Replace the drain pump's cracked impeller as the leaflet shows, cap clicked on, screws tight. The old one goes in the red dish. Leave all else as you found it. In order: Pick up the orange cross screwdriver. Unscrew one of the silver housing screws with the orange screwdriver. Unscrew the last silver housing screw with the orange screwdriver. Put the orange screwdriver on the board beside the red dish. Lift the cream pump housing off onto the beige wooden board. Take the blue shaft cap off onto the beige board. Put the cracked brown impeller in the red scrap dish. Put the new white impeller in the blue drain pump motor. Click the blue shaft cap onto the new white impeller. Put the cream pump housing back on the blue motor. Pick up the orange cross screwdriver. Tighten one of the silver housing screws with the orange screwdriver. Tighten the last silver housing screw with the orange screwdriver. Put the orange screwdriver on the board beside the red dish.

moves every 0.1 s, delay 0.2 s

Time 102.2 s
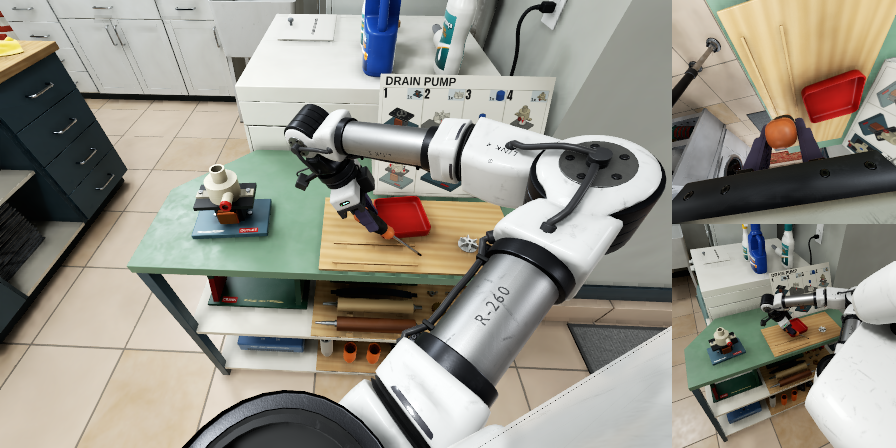C548 R514617361552586498504500600032e554548309 E476548

R486530501e490505512
R490530501e489502511
R493528500
R495523500
R497515500
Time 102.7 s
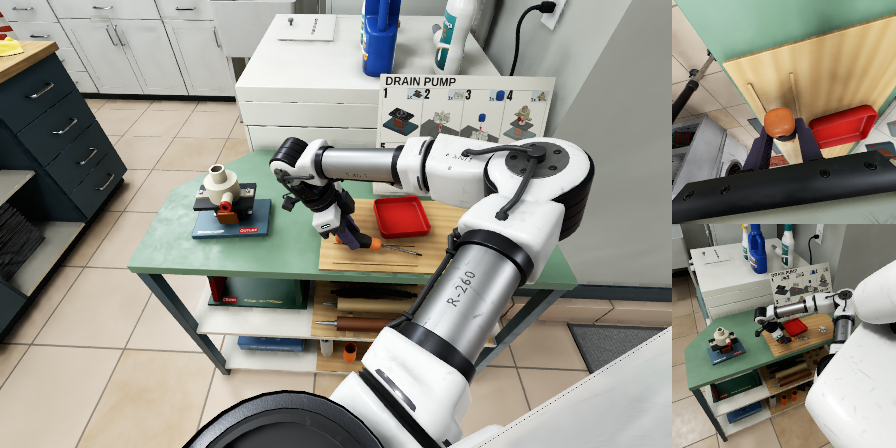C548 R507633362551586498504500600032e549553315 E476548

R499507500
hold
R500501500500500501500
hold
R500501500500500501510
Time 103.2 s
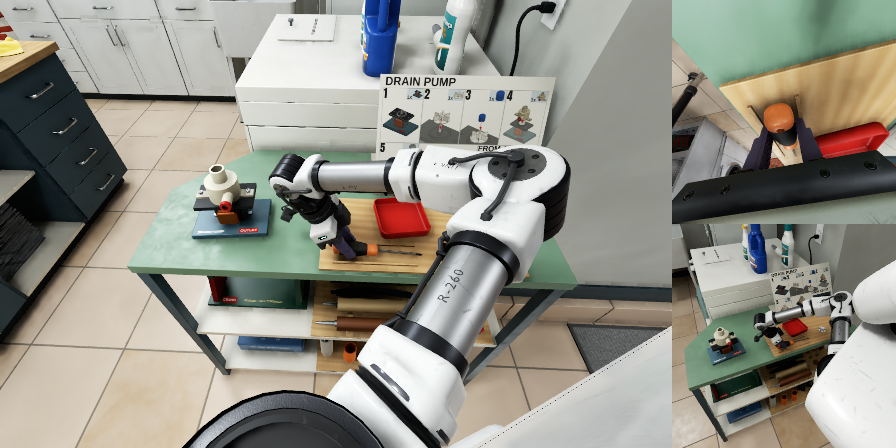C548 R506638362551586498504500600032e548555316 E476548

R500501500500500501504
R500500500
R500492500
R498481501500501501500
R488472504502504507503
R474468508503507514508
R463471512505510521500
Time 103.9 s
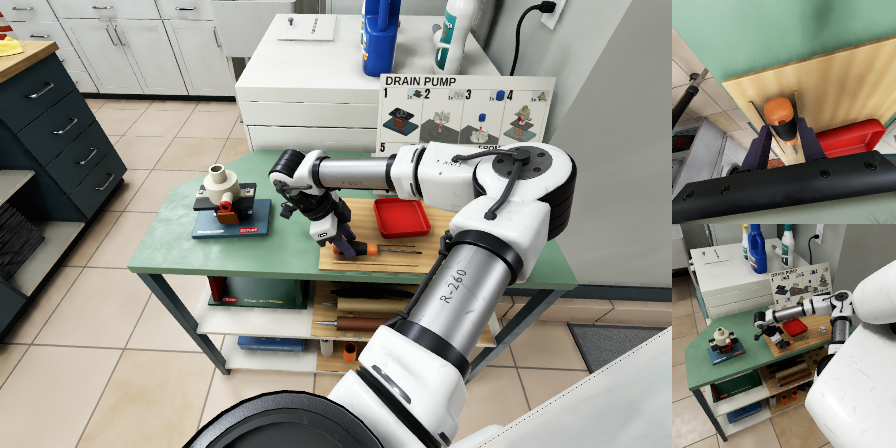C548 R505633362549587498505500600036e549552315 E476548

R456476514506512524512
R453479515507513526500
R452479516507512526503
R452478517508512526500
R452478518509513525500
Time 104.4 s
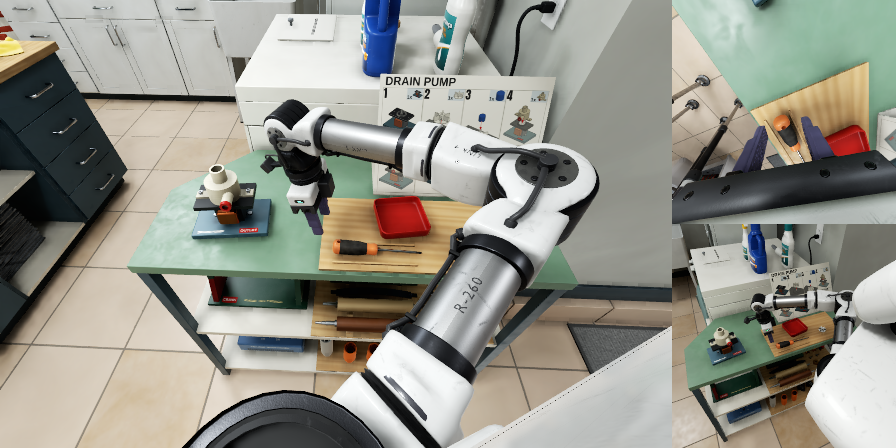C548 R484620368511599501525496597051e551555313 E476548

R453477518510513525500
R453477518512512524503e504519500
R454476518513512524500e502519501
R455476519514513523500e501520502
R456475519515513522500e499516503
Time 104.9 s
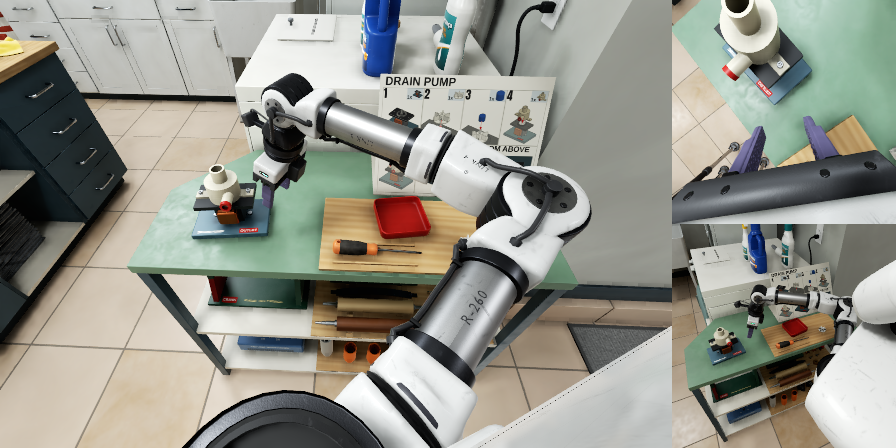C548 R460608377470593520547496588054e553563314 E476548

R456476519515513522500e496515505
R457478519516512521500
R460482518515512520500
R472496512511508514500
R485510506506504508500
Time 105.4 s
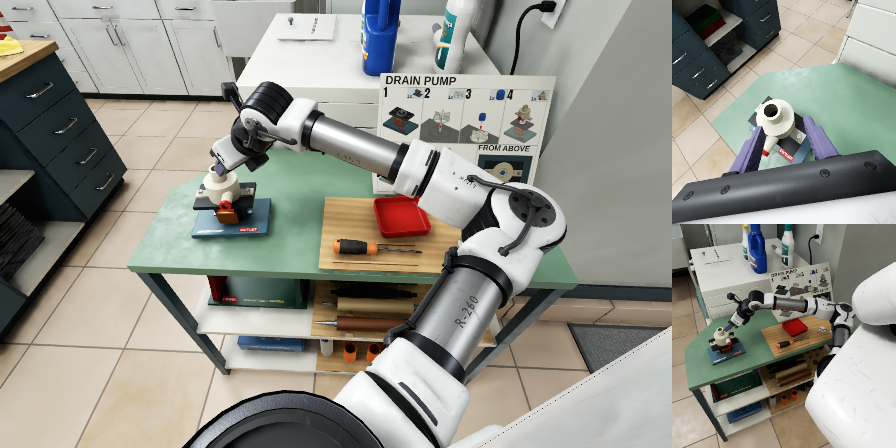C548 R437595386446567551567498574054e550571317 E476548

R494512502
hold
hold
hold
R497506501
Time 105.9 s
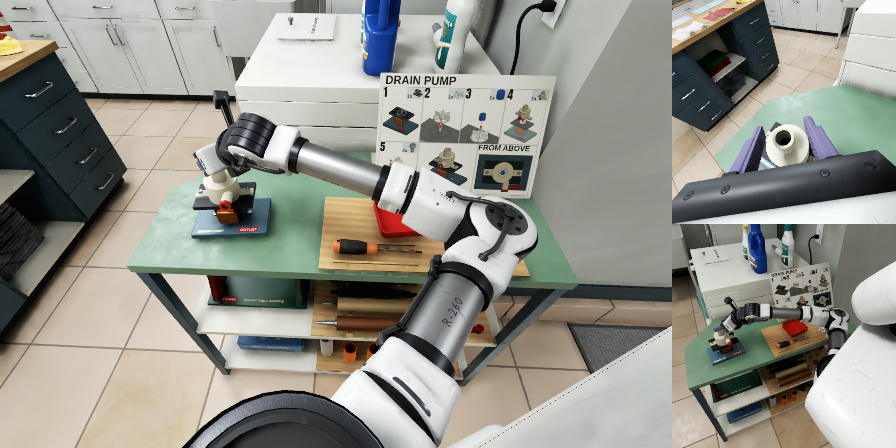C548 R431597389442557558571500571054e548577318 E476548

R493512501
R493516501500501501500
R496516501
R499516500500500500500
R500514500
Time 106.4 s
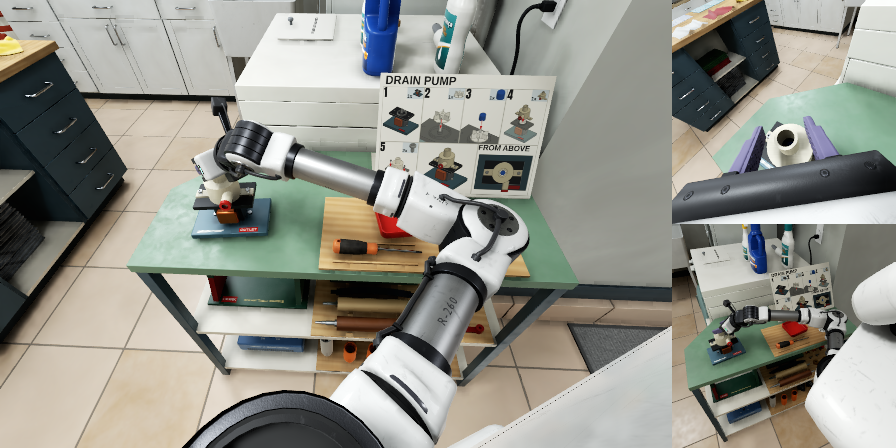C548 R429602389442556559571500570054e547581319 E476548

R500509500
hold
hold
R500500500500500500460
R500500500500500500460
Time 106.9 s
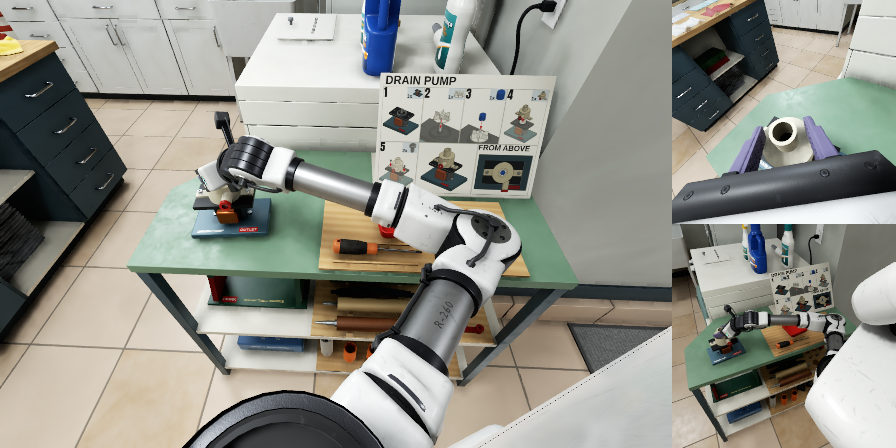C548 R429606389442557559571500570054e547583319 E476548

R500500500500500500460
hold
R500500500500500500460
R500500500500500500469
hold
hold
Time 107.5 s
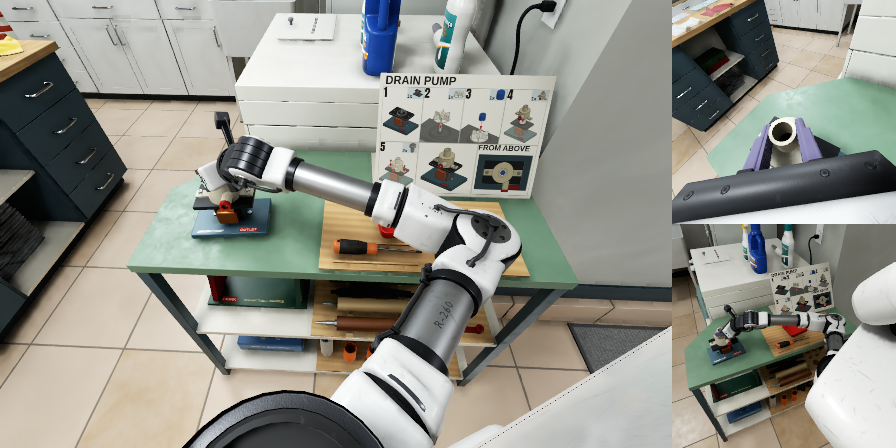C548 R429606389442557559571500570031e547583319 E476548

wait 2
R500498500
R500496500
R500495500
hold
R500498500
R500497500
R500496500
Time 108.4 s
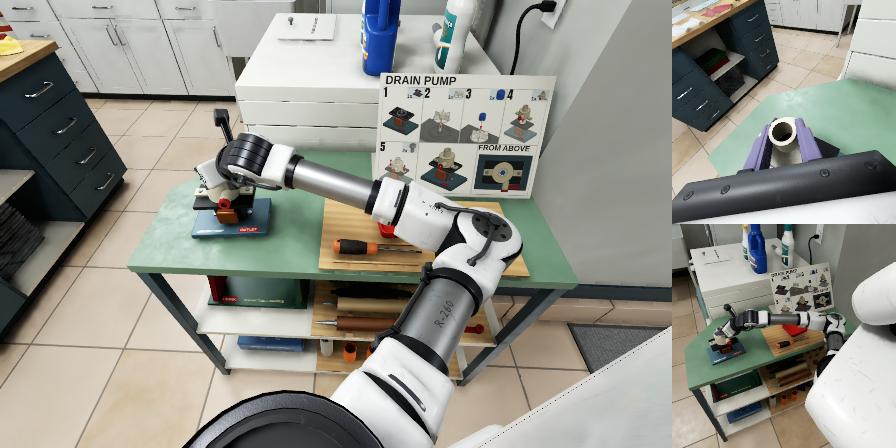C548 R429605389442557559571500570031e547582319 E476548

R500497500
hold
hold
R500490500
R500480500
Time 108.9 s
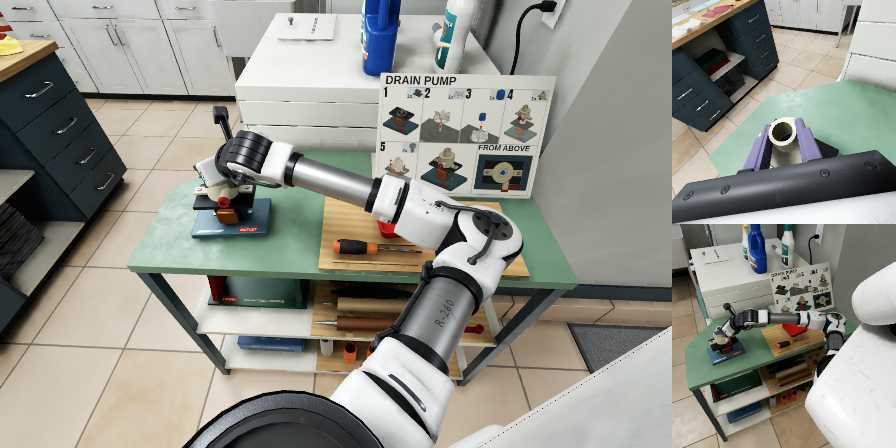C548 R429604389442557559571500570031e547582319 E476548

R500472499
R502469499
R510470500500503500500
R522477501500506500500
R536495501500510500500
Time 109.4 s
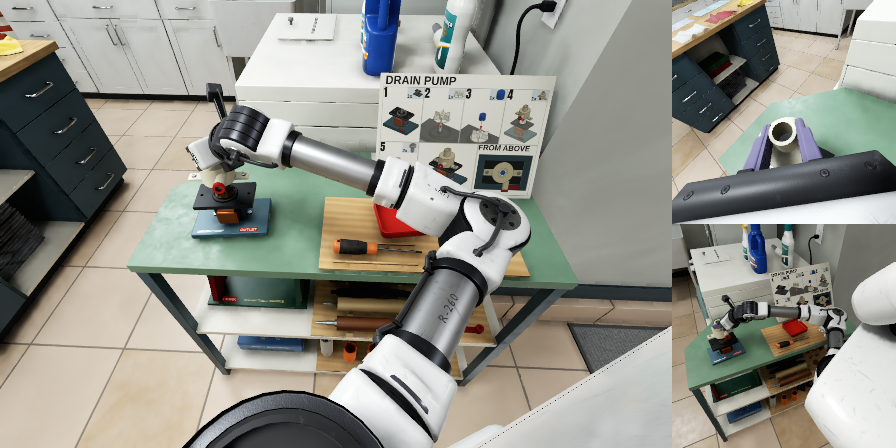C548 R430591389443557559572500569031e547574319 E476548

R548512502500514500500
R553523502500516500500
R554526502500516500500
R554528502500515500500e524518470
R555528502500516500500e521518470
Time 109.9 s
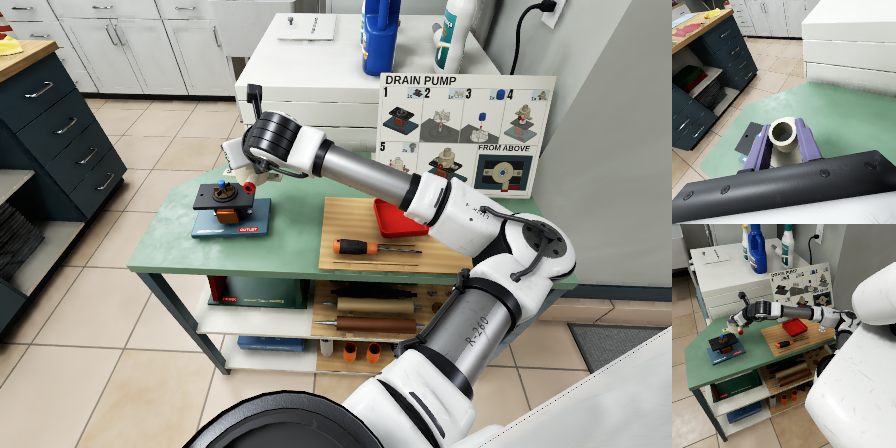C548 R454596390458556571586500550031e559579308 E476548

R555528501500516500500e518520470
R554528500499516499500e516521471
R555528501499516499500e514520471
R554527501500516500500e512519471
R552527500500515500500e510518472
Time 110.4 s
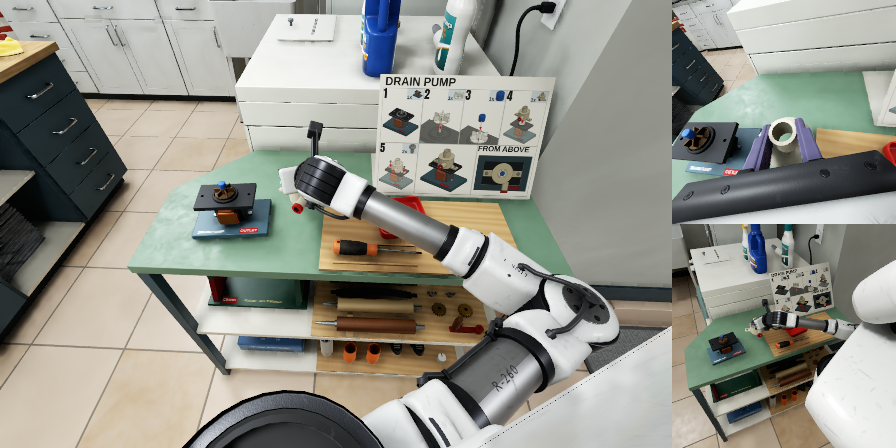C548 R482611391480557580597500524031e568590292 E476548

R548524500500514500500e507516476
R538519500500511500500
R526513500500507500500
R513507499499504500500
hold
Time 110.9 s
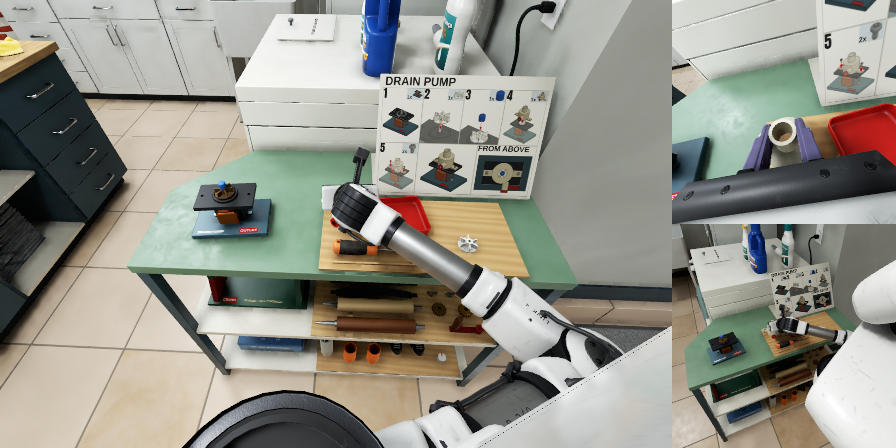C548 R504622392497556583600501503031e572598280 E476548

R500500500
hold
hold
R500505501501500499500
R500511502
R500513501
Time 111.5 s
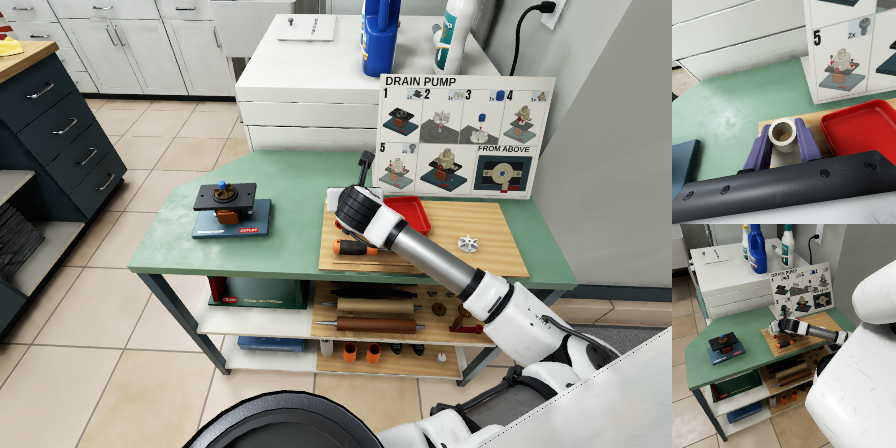C548 R505623392498556583600500502031e572598280 E476548

R500511501
R500507500
hold
hold
R500502500499499499519
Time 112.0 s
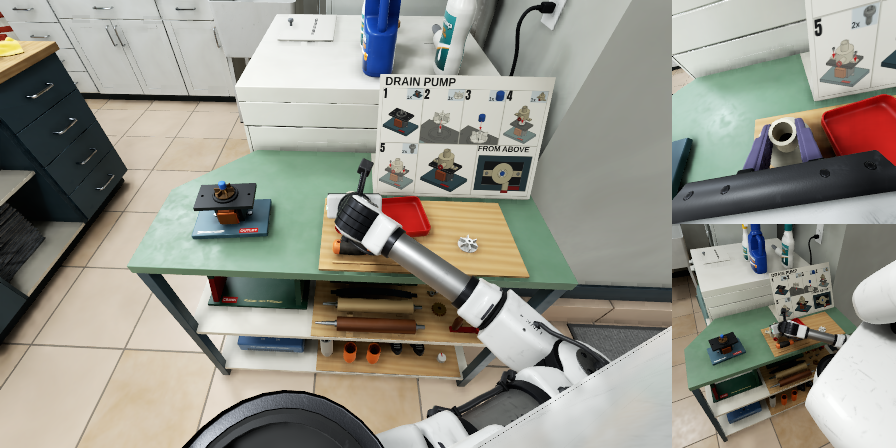C548 R505627392498556583600500502031e571602280 E476548

hold
hold
hold
hold
hold
R500499500
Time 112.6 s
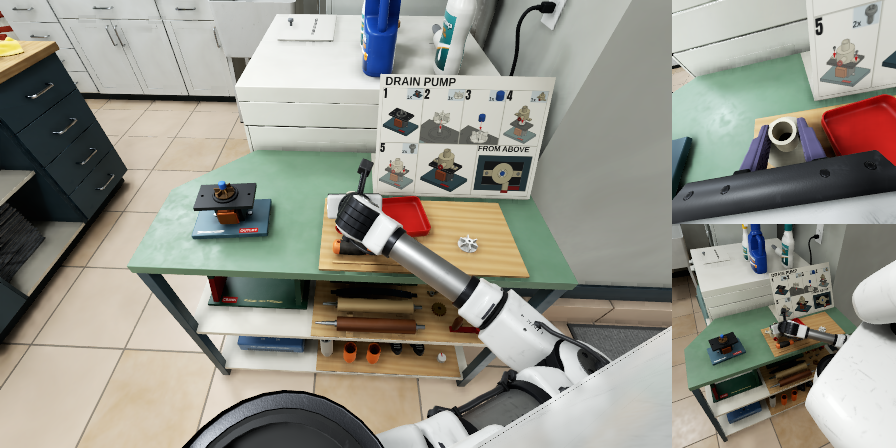C548 R505627392498556583600500503050e571601280 E476548

R500490500
R499478500
R494463499500498500500e503476509
R485454499500496500497e503469513
R468455499500491500500e499470519
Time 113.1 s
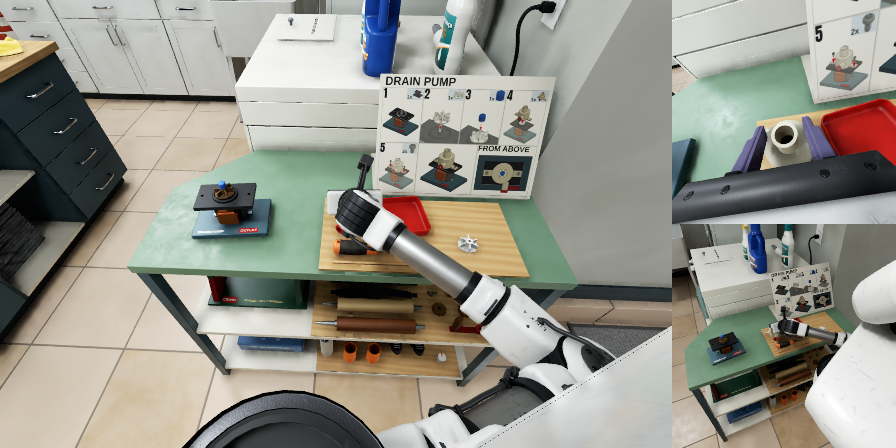C548 R505621392498556583600499503050e572596281 E476548

R453465498500486500500e493477524
R441479498500483500500e490484527
R436491497500481500500e487491528
R434499497500480501500e483496529
R434501496500480501491e480496530
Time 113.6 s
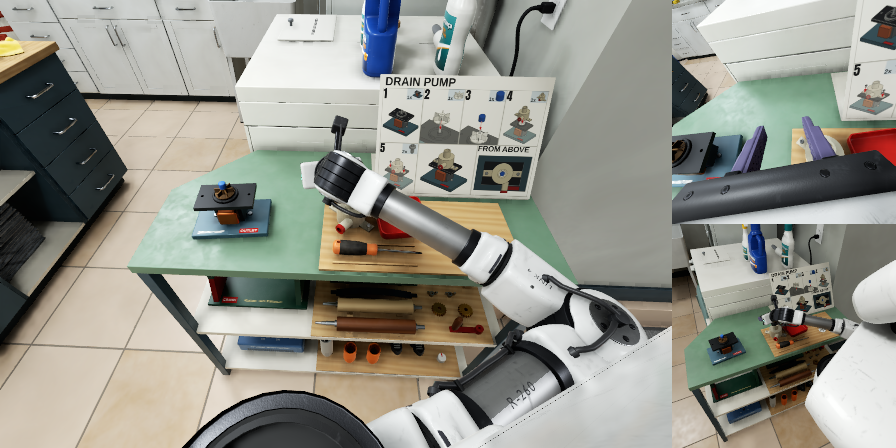C548 R483604391481557580597499524050e568585294 E476548

R434501496500480500500
R434501495500480500497
R437501495500481500500
R442501495500483501500e473495528
R454500496500486501500
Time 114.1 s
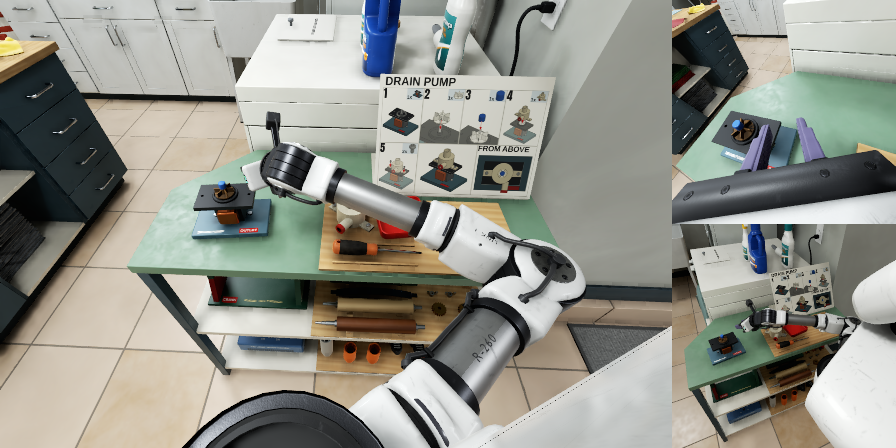C548 R449604388454557568583499556035e556583310 E476548

R468500498500490500500
R484500499500495500500
hold
R500500500
hold
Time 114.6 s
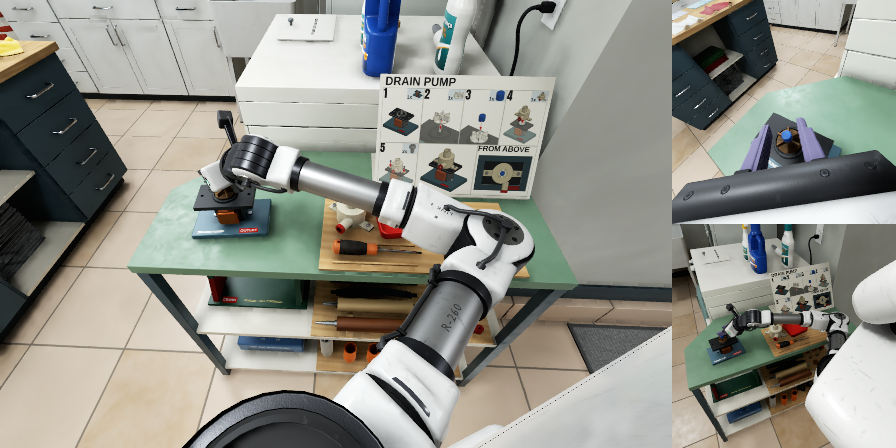C548 R431605386443557558571499570035e549581317 E476548

R500501500
R499505502
R498510503499499500500
R497513503
R498514502
R499513501
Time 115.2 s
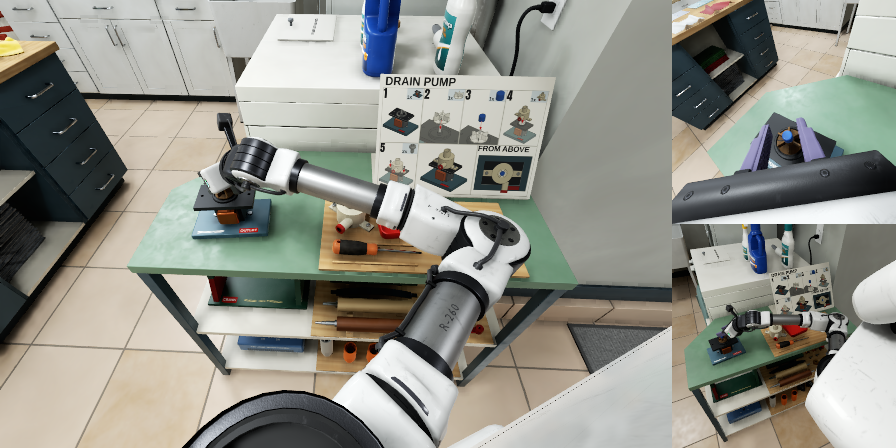C548 R431607387442558558571500571035e548583318 E476548

R499511501
R500506501
R500502500
hold
R500500500500500500465
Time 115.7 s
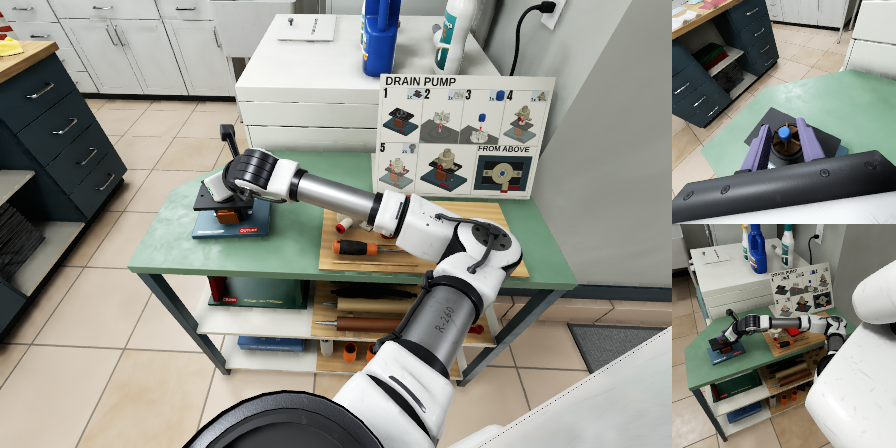C548 R430612388442558558570500571035e548586317 E476548

R500500500
hold
hold
hold
hold
hold
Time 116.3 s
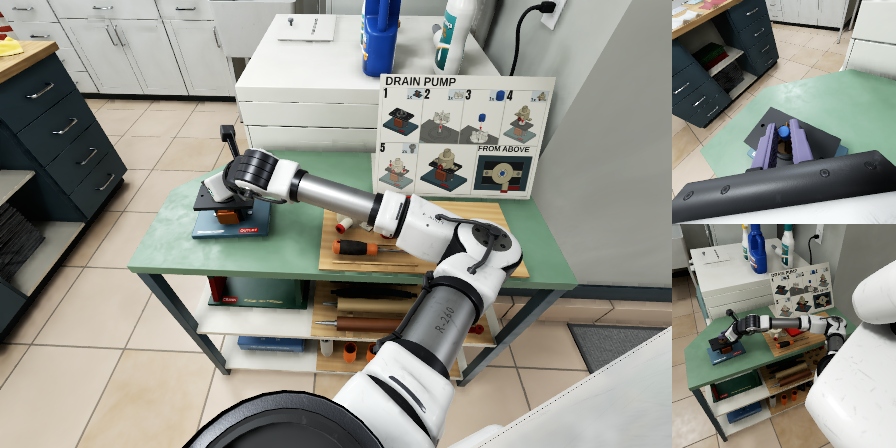C548 R430612388442558558570500571016e548586317 E476548

hold
Re499508499
Re497525497
Re493537496
Re490541495
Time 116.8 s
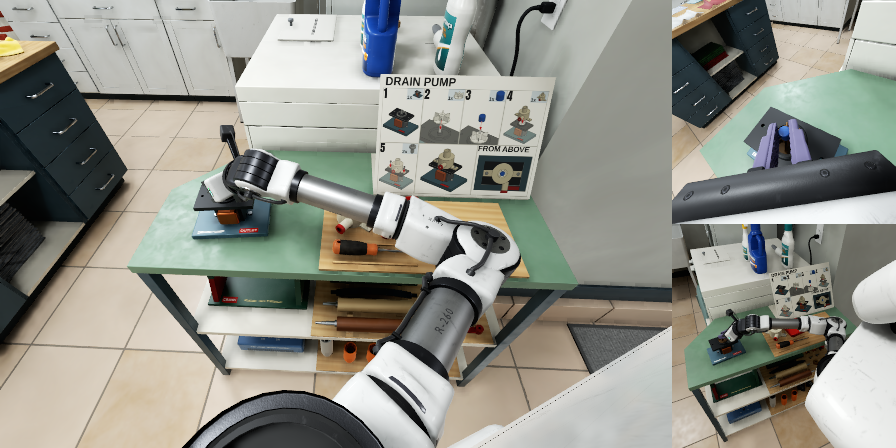C548 R430613388442558558570500571015e547591317 E476548

Re487541494
R500501499e485540493
Re483539493
R499501499e480537493
Re478535493
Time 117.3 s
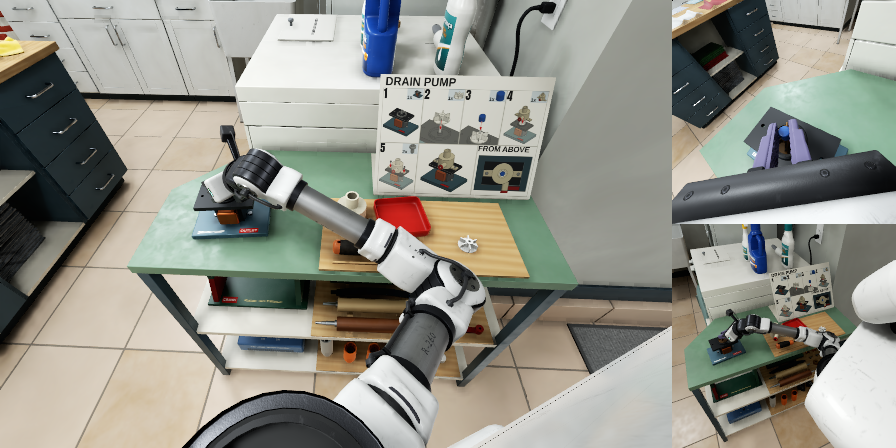C548 R430612388442557558571499571015e540611314 E476548

Re477533492
R499500499499499501500e477530493
R499493499e484516498
R501485499
R510478497500502500500
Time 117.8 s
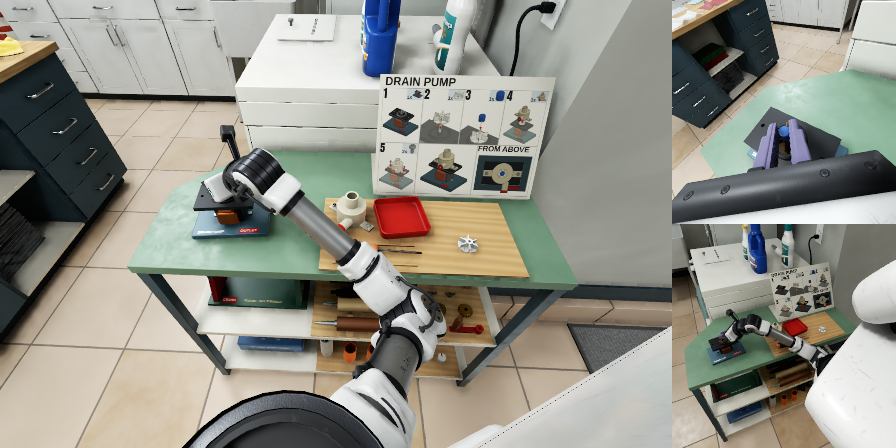C548 R430612388442558558571500571015e529625311 E476548

R523483495500505500500
R538495493500508500500
R549507491500510500500
R555513490500512500500
R556514489500512500500
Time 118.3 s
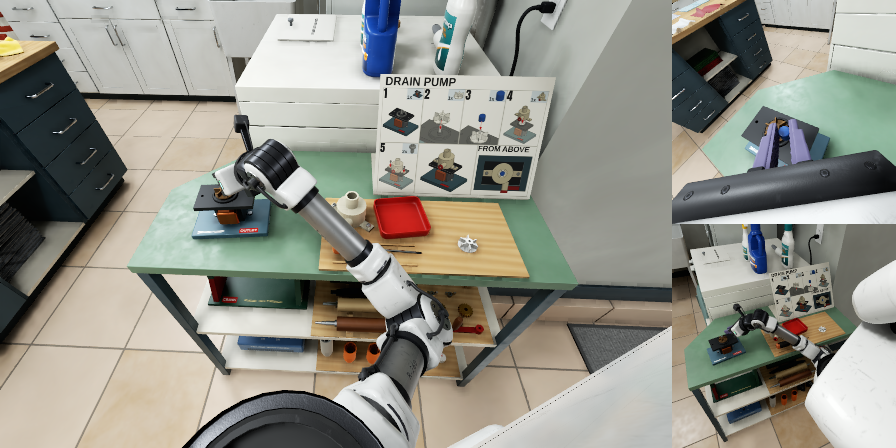C548 R445607385448557564578500563015e536627306 E476548

R557514490500512499500
R557514490500512499500
R557514489499512500500
R556514489499512500500
R557514489500512500500
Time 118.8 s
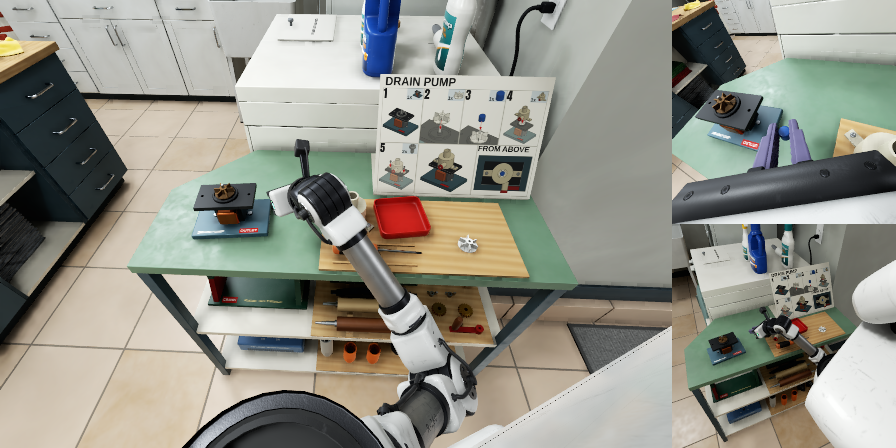C548 R474614380463557573589500545015e542638284 E476548

R557515489500512499500
R557514488500512499500e499513462
R557514488499512500500e497511465
R558513489499512500500
R557514489499512500500
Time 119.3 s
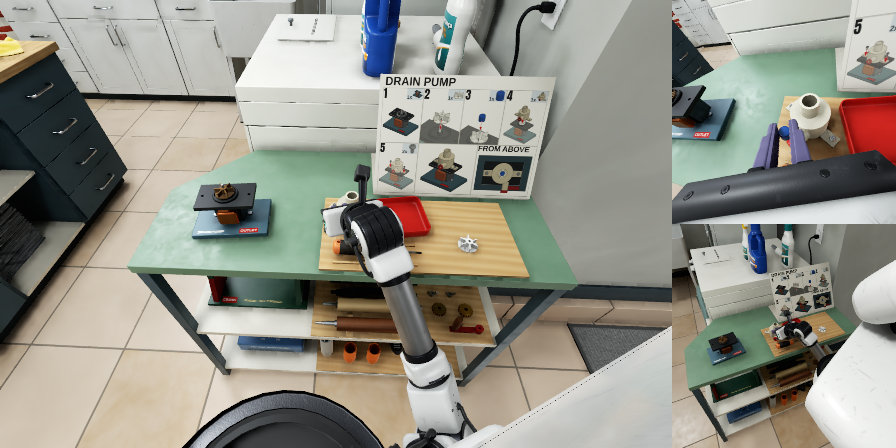C548 R504621374480557580597500525015e541647264 E476548

R557514489500512500500
R557514488500512500500e484511479
R557514488500512499500e482511484
R556514488500512499500e481511489
R554513489500512500500e485508493
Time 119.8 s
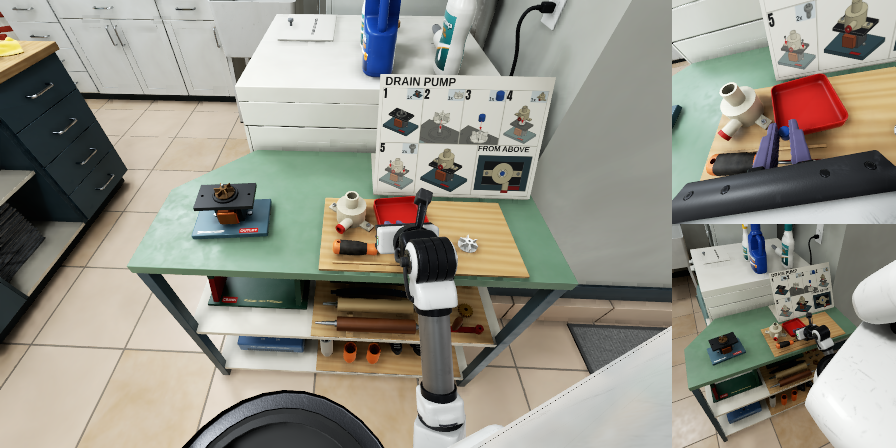C548 R534628369497557582600500504015e534653251 E476548

R551512489500511500500e487506496
R541509491500509500500e492503497
R528507494500506500500e496501498
R515504497
hold
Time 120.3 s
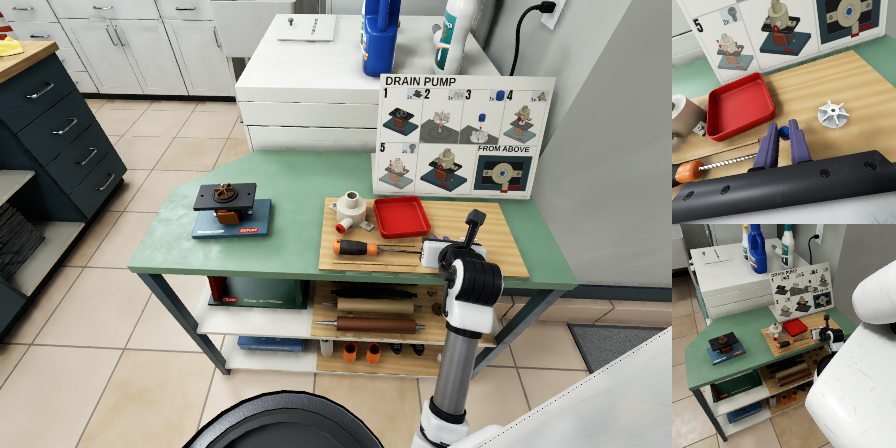C548 R557633364510557581599500487015e528656248 E476548

R501500500500501500500
hold
R499500500
hold
R499505500
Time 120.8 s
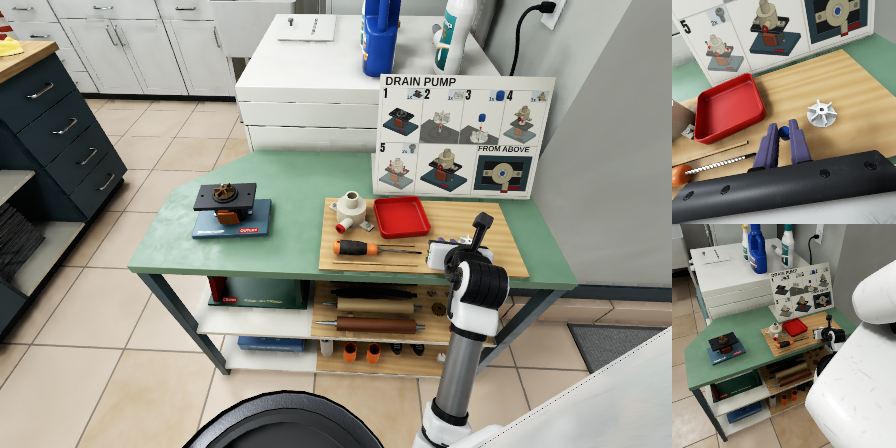C548 R558634364512557581599500486015e528656248 E476548

R499511499
R499513499
R499512500
R500507500499500499500
R500503500
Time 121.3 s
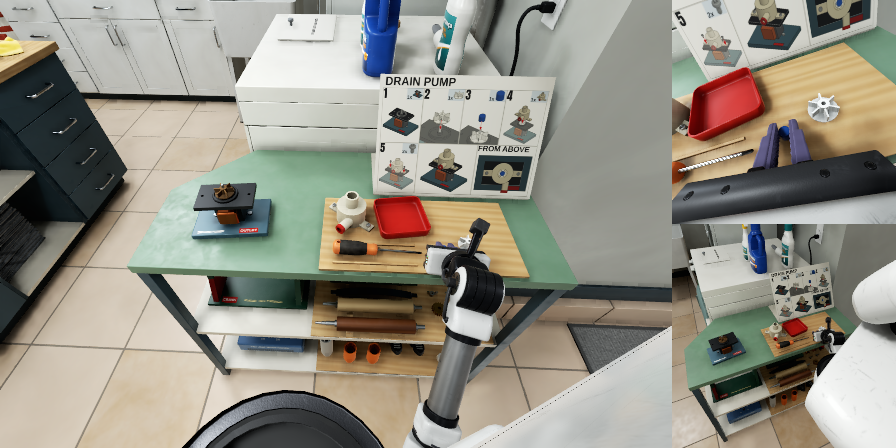C548 R558638364512557581599500486015e522658248 E476548

hold
hold
R500503500500500501515
hold
R500503500499500500500
hold
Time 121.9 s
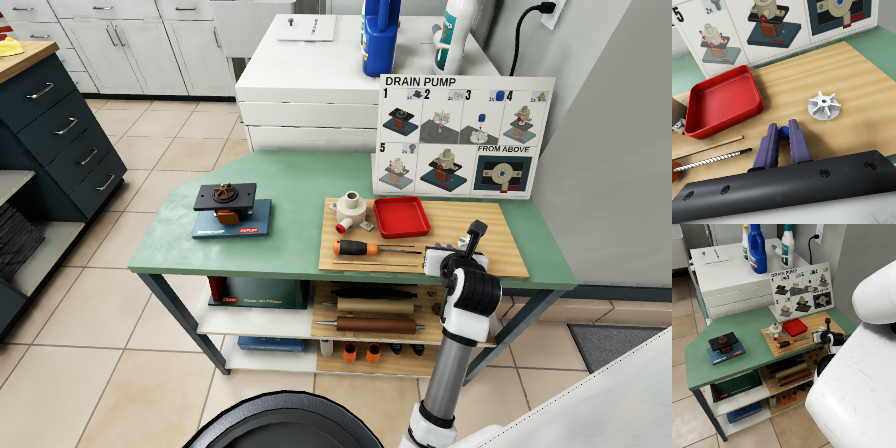C548 R558638364512557582599500485015e521658248 E476548

hold
hold
R500497501
R500488501
R492480502500497500505
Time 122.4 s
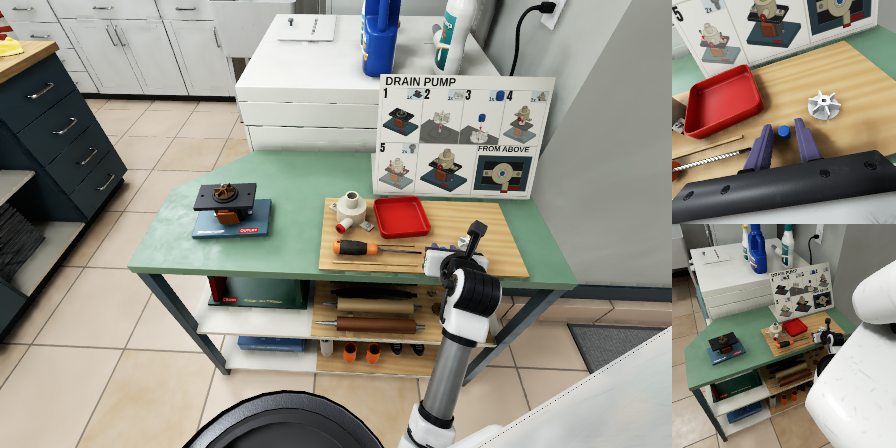C548 R558639364512557581599499485030e522658248 E476548

R474476505500492500500
R455479510500487500511
R445484512500484500500e515492509
R440488513500483501512
R439489513500483501500
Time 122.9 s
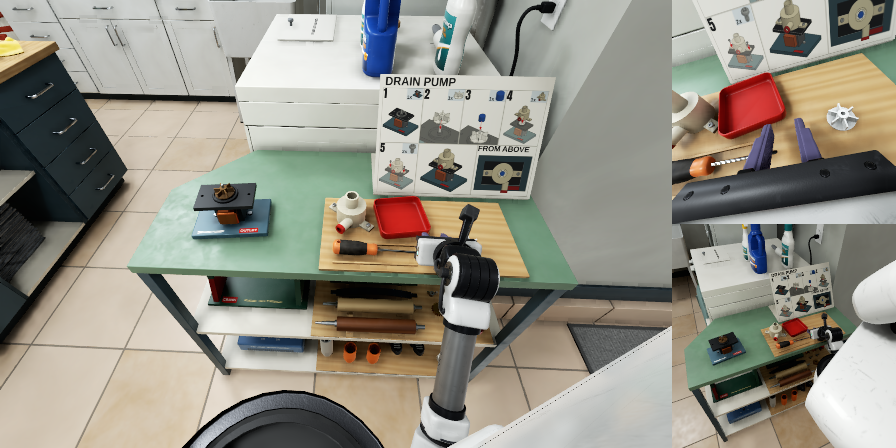C548 R545629366502557582600499498041e531654251 E476548

R438489513500482500506
R439489512500482500500
R440489512501482501503
R440489512501483501500
R440490512500483500503
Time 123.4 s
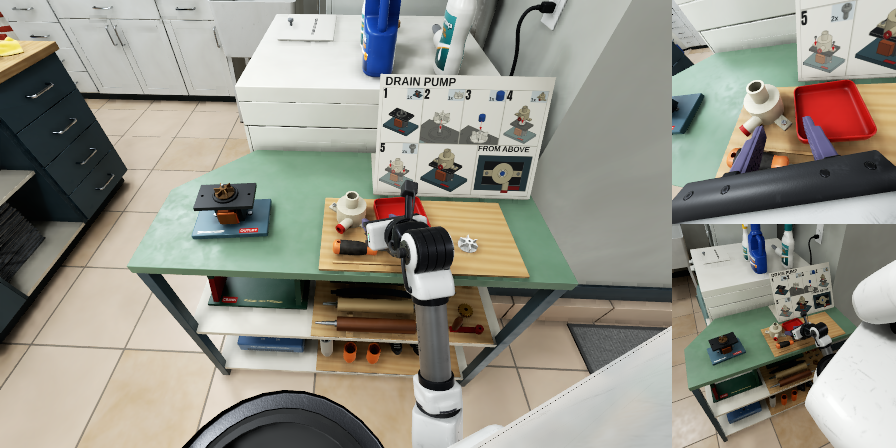C548 R513623373476558578596500529055e538649261 E476548

R439489512500482500500
R440489511501482501500
R440489511501483501500
R440489511500483501500
R441489511500482500500
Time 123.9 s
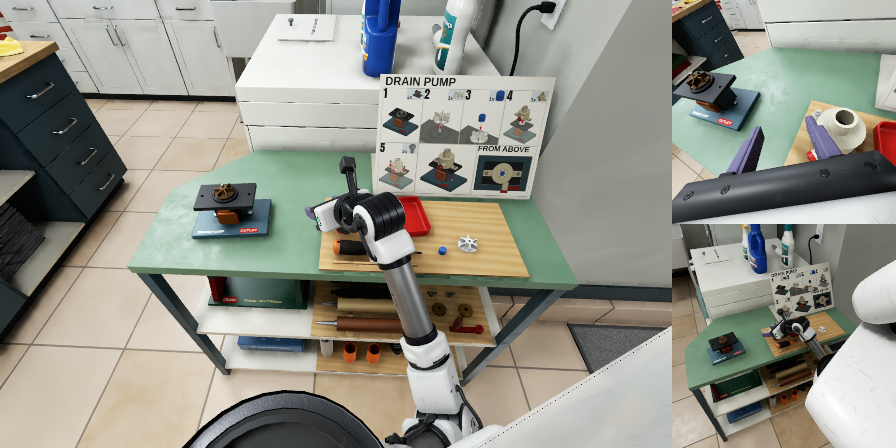C548 R482618378453557567582500557058e542641279 E476548

R441489511501482500500
R441489511501483501500
R442489510501483501500
R445490510500484501500
R453491509500486501500
